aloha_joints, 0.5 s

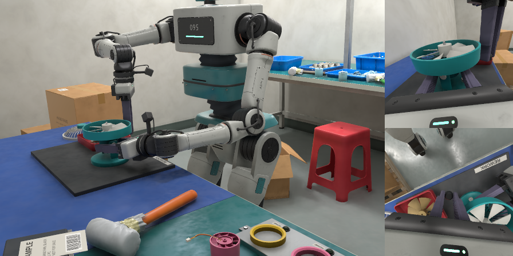R joints 82 18 -90 95 -98 88 -65, 433 -29 83, 0 0 -100, 60 80 0, 24. L joints 22 11 -11 71 -86 70 -85, 542 16 63, 24 -96 -16, -97 -24 0, 59. Torso joints 368. Base. Camera 1099 1180 463, -59 -76 -27, -78 62 -5
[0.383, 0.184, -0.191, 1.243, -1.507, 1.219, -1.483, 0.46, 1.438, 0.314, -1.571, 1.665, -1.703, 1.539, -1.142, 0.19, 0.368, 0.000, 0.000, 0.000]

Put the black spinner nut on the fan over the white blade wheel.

[0.386, 0.188, -0.196, 1.246, -1.518, 1.216, -1.470, 0.39, 1.593, 0.233, -1.476, 1.510, -1.557, 1.676, -1.880, 0.00, 0.368, 0.000, 0.000, 0.000]
